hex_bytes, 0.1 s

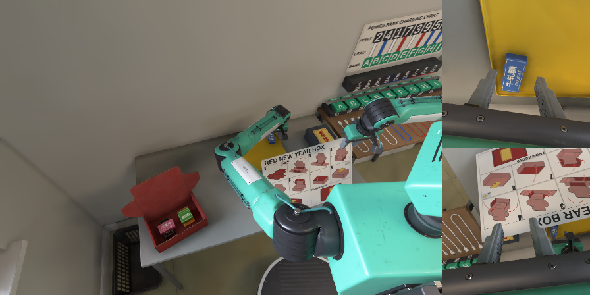R 441 726 576, -3 98 22, -98 0 -17, 37. L 229 1001 873, -3 97 23, -100 -1 -8, 54. Base. Camera 1872, -4 78 62, 100 5 0

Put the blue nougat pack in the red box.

800800800800800800A9F7BE7FA86180480180D82C800800800
